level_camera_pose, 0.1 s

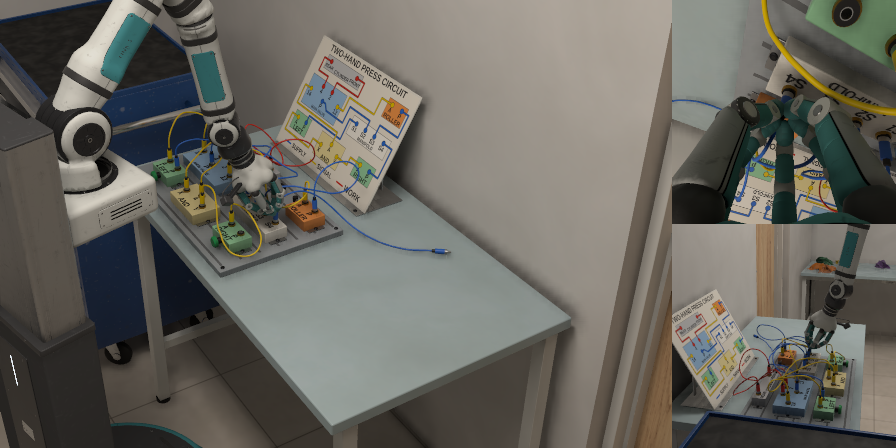R -146 1253 1959, 38 91 15, -7 -13 99, 7, tips 0 -12 148, 11 -4 147, 7 10 148, -5 9 146, -10 -4 146. Base. Camera 1346, 0 55 83, 100 0 0
R463813740538591515493487599007t500500500i500500500m500500500r500500500l500500500 B500500500

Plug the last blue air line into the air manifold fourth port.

R463816739536592514494488599004t500502499i498500499m498499499r502482491l511514492
